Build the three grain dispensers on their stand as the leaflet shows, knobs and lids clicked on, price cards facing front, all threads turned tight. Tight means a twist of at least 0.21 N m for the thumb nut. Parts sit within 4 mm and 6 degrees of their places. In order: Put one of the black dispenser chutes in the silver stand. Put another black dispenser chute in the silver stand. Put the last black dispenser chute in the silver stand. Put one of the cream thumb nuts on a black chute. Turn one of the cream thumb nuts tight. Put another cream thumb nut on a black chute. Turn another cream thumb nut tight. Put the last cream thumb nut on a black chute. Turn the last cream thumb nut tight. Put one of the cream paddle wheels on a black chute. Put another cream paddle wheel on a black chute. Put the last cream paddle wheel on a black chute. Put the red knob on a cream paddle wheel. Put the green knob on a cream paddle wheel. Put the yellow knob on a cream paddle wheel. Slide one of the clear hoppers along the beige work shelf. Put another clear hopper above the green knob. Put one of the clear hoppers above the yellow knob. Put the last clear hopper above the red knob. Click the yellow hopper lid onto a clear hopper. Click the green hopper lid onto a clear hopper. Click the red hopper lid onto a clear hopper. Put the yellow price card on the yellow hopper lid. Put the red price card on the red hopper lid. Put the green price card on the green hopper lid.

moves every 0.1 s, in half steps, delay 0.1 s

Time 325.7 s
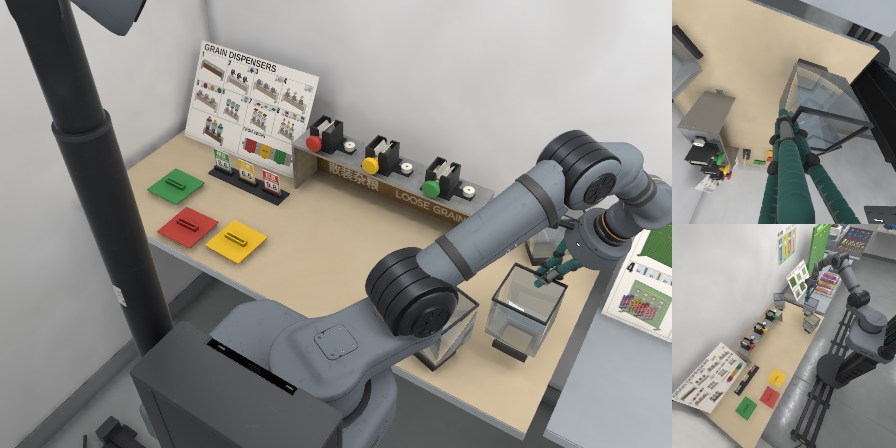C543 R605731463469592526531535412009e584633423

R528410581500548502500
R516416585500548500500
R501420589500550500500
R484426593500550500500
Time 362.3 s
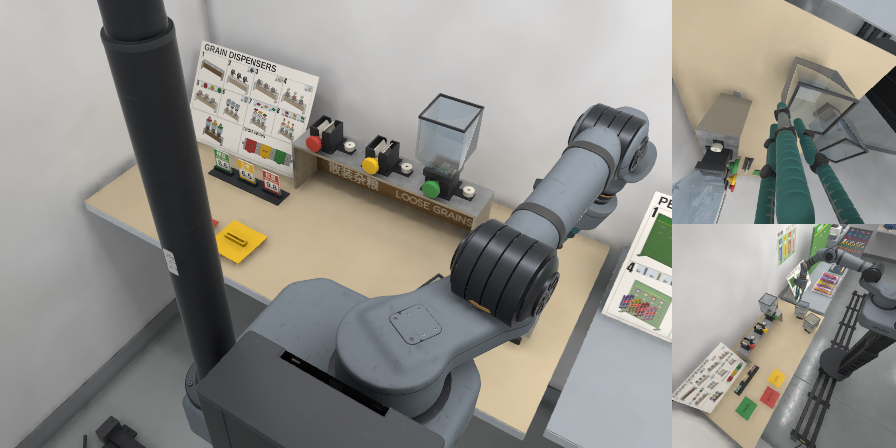C543 R609735482473595517543528414031e597631434

hold
hold
hold
R497522504
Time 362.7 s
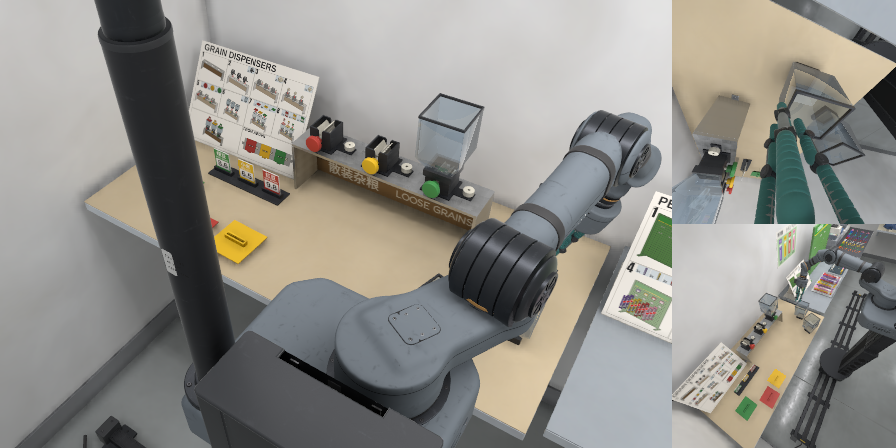C543 R610736482473595517544528414031e598632434

R493542505500500498500
R489548506
R489542506
R493526505
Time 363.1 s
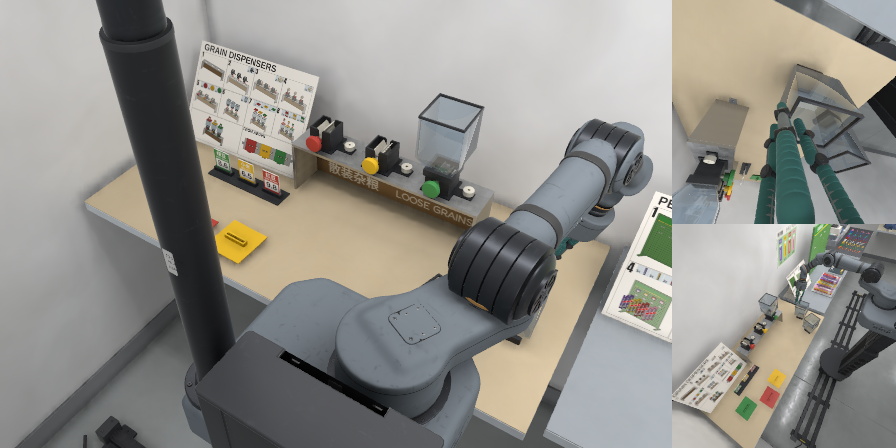C543 R609743482474595517544527414031e597637435

hold
hold
R500500498500500498469
R500500500
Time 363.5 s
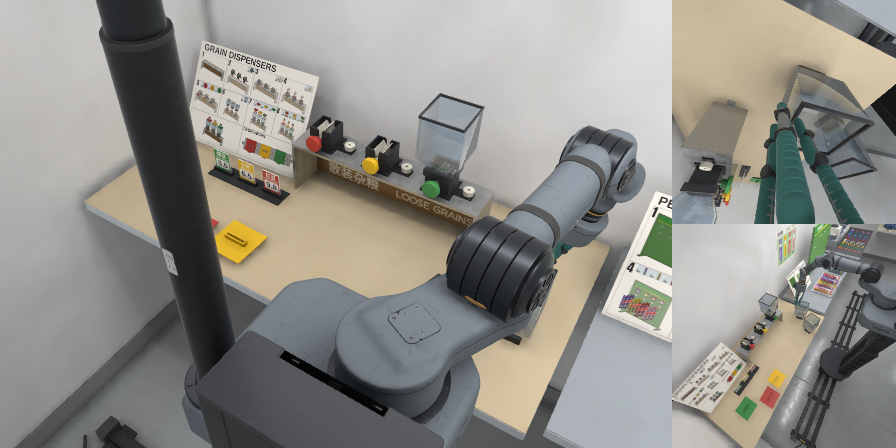C543 R608746483474595517544527414031e596640436

hold
hold
hold
hold
